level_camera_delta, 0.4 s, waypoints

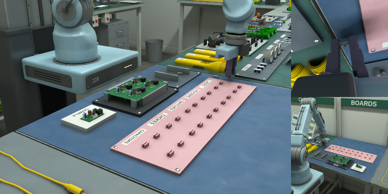R 273 300 938, 0 100 0, -67 0 -74, 14. Base. Camera 319, 0 38 92, 100 0 0

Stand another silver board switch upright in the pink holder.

R480483441500488500486 B500500500
